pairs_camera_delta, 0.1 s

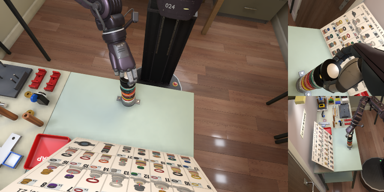R -53 -69 508, -8 46 89, 44 81 -38, 48, tips 13 9 104, 20 70 105, 5 70 105, -8 35 47, -18 35 43. Base. Camera 621, 8 -45 -89

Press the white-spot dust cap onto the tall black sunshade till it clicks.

position x=+0 y=+1 z=+0 rotation rx=+0.1 ry=-0.1 rz=+0.2 grip=-15 thumb thumb_x=+1 thumb_y=+19 thumb_z=-3 index index_x=-1 index_y=-10 index_z=-1 middle middle_x=+0 middle_y=-9 middle_z=-2 ring ring_x=+0 ring_y=+0 ring_z=+0 little little_x=+1 little_y=-1 little_z=+1
